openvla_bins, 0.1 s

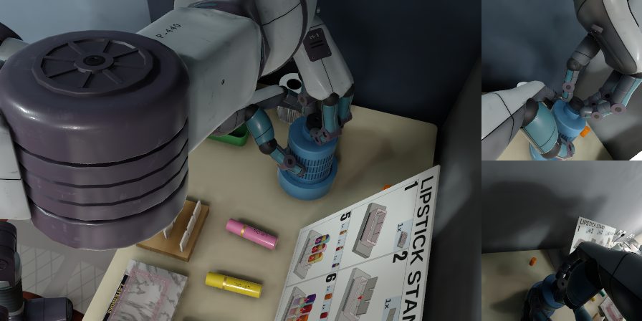R 118 -67 801, 0 58 82, 43 74 -52, 21, tips 22 37 154, 34 78 155, 9 79 155. L 113 -24 862, 75 64 19, -48 72 -50, 73, tips 22 -12 153, 34 -105 155, 9 -105 155. Base. Camera 785, 0 -57 -82

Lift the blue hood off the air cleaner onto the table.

128 128 128 128 116 111 11 128 129 128 129 127 128 128 126 128 128 128 128 128 128 128 125 128 128 128 128 128 128 128 128 128 128 128 128
